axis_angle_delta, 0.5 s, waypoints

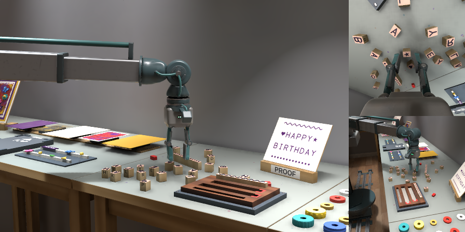R 562 -650 58, 0 0 -100, -80 60 0, 33. Base. Camera -551 -1499 381, 78 61 -15, 61 -79 0

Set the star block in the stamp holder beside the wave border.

position: 0.0 0.0 -2.6; rotation: 0.06 -0.02 1.00 1.0
